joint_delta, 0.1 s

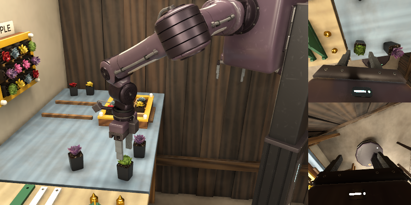R joints -29 6 10 140 24 -114 41, 276 -303 973, 0 -1 -100, -93 -36 0, 110. L joints 91 105 -121 116 -62 -13 -61, 259 456 907, 0 -1 -100, 35 -94 1, 57. Torso joints 832. Base. Camera -308 985 1411, 59 -70 -40, -76 -65 2

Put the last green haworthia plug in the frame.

R501500500500500500501500 L480468469477554493491500 B500500500
